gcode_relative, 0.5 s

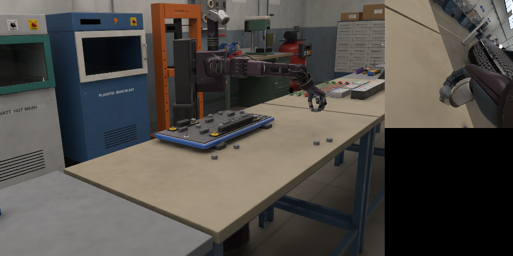R 561 -331 103, 0 -1 -100, 97 25 0, 18, tips 13 24 105, 20 55 105, 5 55 105, -8 34 52, -18 33 47. Base. Camera 310 -2027 468, -18 95 -26, 98 18 -3

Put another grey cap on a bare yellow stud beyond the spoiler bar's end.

G91 G1 X-87.0 Y37.2 Z0.8 A0.2 B-0.2 C27.3 S3.3
